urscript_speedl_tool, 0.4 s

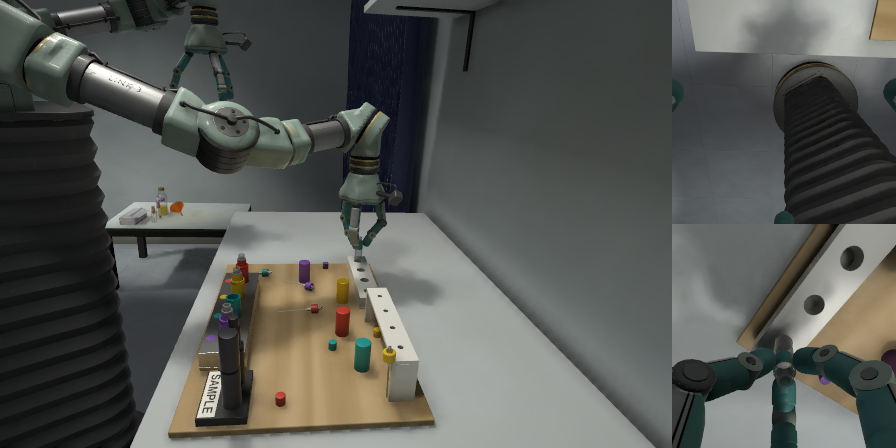R 62 317 808, 0 100 0, -98 -1 -20, 14, tips 0 -15 146, 14 8 147, -12 7 146. L -301 39 1012, 0 100 0, 61 0 -79, 142, tips 0 82 147, 71 -41 147, -71 -41 147. Base. Camera 400, 1 33 94, 100 -4 0

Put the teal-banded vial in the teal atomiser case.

speedl(in_tool([0.000, -0.002, 0.000, 0.00, 0.00, 0.00]), a=5) # right
rq_move(255) # right
set_thumb([0.000, 0.031, -0.019]) # right
set_index([-0.044, -0.025, -0.028]) # right
set_middle([0.039, -0.023, -0.028]) # right
speedl(in_tool([0.000, 0.000, 0.000, 0.00, 0.00, 0.00]), a=5) # left
rq_move(0) # left
set_thumb([0.000, 0.000, 0.000]) # left
set_index([0.000, 0.000, 0.000]) # left
set_middle([0.000, 0.000, 0.000]) # left
set_base([0.000, 0.000, 0.000])
